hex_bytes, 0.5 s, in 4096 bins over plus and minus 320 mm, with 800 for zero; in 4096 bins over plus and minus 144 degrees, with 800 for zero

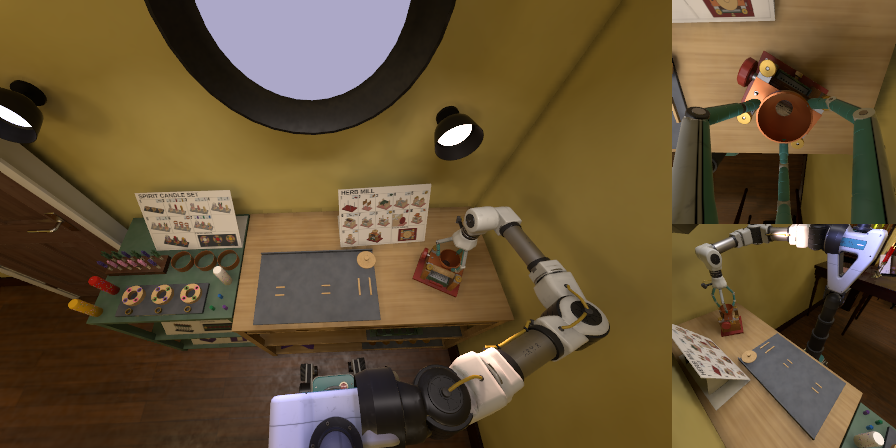R 465 1020 485, 0 100 0, 89 -1 -45, 79, tips 0 -46 199, 40 23 199, -40 23 199. Base. Camera 1188, -1 84 54, 100 1 0

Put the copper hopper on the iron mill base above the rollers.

80480180580080080085780076A8178AE872821756872821800800800
